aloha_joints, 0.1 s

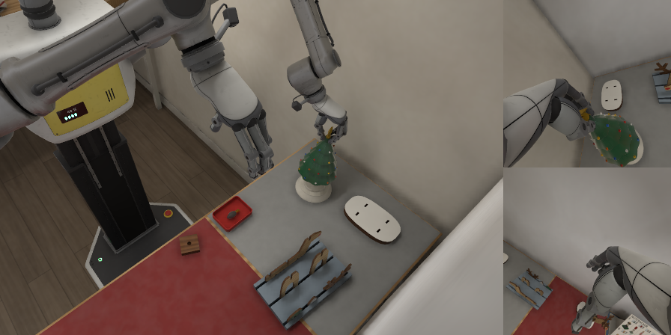R joints 114 29 -64 73 -103 95 -113, 611 106 650, 0 0 -100, 100 0 0, 104, tips 9 -10 133, 25 112 135, 7 113 135, -11 113 131. L joints 95 99 -122 107 -125 40 -99, 517 547 280, 0 0 -100, -85 -52 0, 10, tips 17 -39 133, 25 -64 135, 7 -67 136, -11 -60 131. Torso joints 890. Base. Camera 928 -168 1111, -45 43 -78, 67 74 2
[1.654, 1.728, -2.137, 1.872, -2.190, 0.694, -1.727, 0.10, 0.017, -0.039, 0.133, 0.025, -0.064, 0.135, 0.007, -0.067, 0.136, -0.011, -0.060, 0.131, 1.982, 0.510, -1.123, 1.281, -1.803, 1.661, -1.972, 1.00, 0.009, -0.010, 0.133, 0.025, 0.112, 0.135, 0.007, 0.113, 0.135, -0.011, 0.113, 0.131, 0.890, 0.000, 0.000, 0.000]

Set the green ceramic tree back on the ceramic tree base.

[1.625, 1.703, -2.133, 1.866, -2.226, 0.684, -1.679, 0.00, 0.017, -0.061, 0.124, 0.023, -0.051, 0.130, 0.007, -0.057, 0.131, -0.011, -0.060, 0.131, 1.982, 0.510, -1.123, 1.281, -1.803, 1.661, -1.972, 1.00, 0.009, -0.010, 0.133, 0.025, 0.112, 0.135, 0.007, 0.113, 0.135, -0.011, 0.113, 0.131, 0.890, 0.000, 0.000, 0.000]
